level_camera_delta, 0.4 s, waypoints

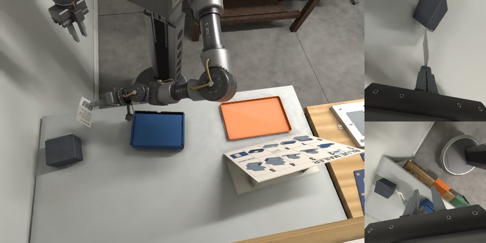R -358 578 556, -7 99 -12, 51 13 85, 28. L -329 730 345, -94 32 -9, -26 -87 -43, 0. Base. Camera 910, 4 94 35, 100 -4 0

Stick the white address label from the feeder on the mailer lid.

R500500501 L500499499500500500499 B509500500
